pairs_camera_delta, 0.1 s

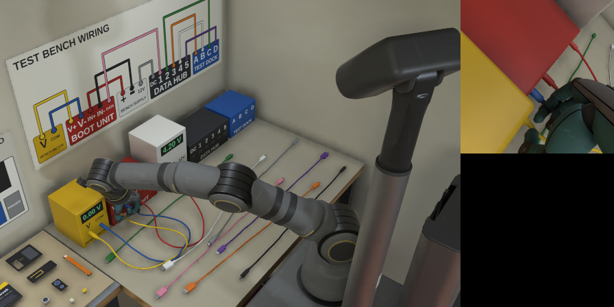R -270 171 1350, -18 86 49, 57 -31 76, 4, tips 15 27 90, 15 51 91, 5 36 62. Base. Camera 995, 2 -80 -61

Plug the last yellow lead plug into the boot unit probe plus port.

position x=+4 y=-6 z=-6 rotation rx=-0.1 ry=+0.0 rz=+0.0 grip=+1 thumb thumb_x=+0 thumb_y=-1 thumb_z=+0 index index_x=-1 index_y=+2 index_z=+1 middle middle_x=+0 middle_y=+0 middle_z=+0 | base forward=+0 left=+0 turn_left=+0.0
